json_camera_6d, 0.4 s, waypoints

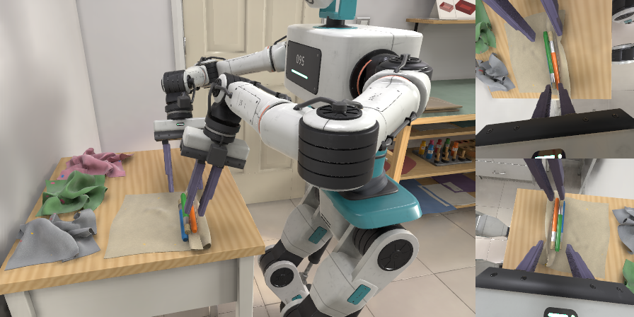R -129 68 866, 9 100 -3, -99 9 -15, 60. L -91 105 738, -32 89 33, 93 22 30, 19. Base. Camera 1270, 0 -91 -41
{"right": {"position": [-0.129, 0.068, 0.866], "rotation": [0.146, -0.040, -0.989, -0.985, 0.087, -0.149], "gripper": 0.060}, "left": {"position": [-0.091, 0.105, 0.738], "rotation": [-0.198, -0.399, 0.895, 0.928, 0.218, 0.302], "gripper": 0.019}, "base": [0.000, 0.000, 0.000]}

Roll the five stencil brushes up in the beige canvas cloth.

{"right": {"position": [-0.148, 0.054, 0.876], "rotation": [0.149, 0.047, -0.988, -0.985, 0.089, -0.145], "gripper": 0.052}, "left": {"position": [-0.139, 0.113, 0.729], "rotation": [-0.197, -0.399, 0.896, 0.958, 0.115, 0.262], "gripper": 0.022}, "base": [0.000, 0.000, 0.000]}
